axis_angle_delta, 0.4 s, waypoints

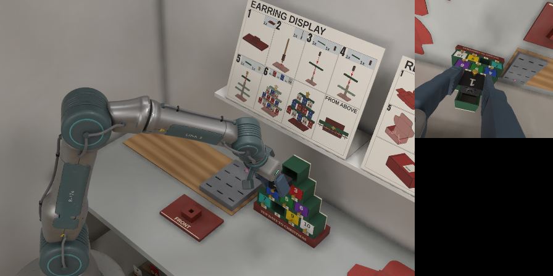R 526 -268 218, 45 1 -89, 0 100 1, 43. Base. Camera -416 -935 1277, 57 54 -62, 69 -72 0

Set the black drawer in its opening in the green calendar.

position: 1.5 0.0 0.0; rotation: 0.06 0.94 -0.32 1.6; gripper: 3.9
base: 0.0 0.0 0.0
